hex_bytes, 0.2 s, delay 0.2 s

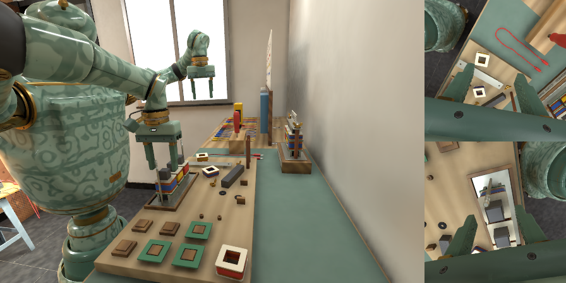R -150 216 519, 0 100 0, -97 0 23, 57. L -44 63 887, 1 100 0, 99 0 15, 60. Base. Camera 348, -2 29 96, 100 7 0

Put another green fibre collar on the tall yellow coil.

95F68576880A7F67F1746800800800800800800745800800800
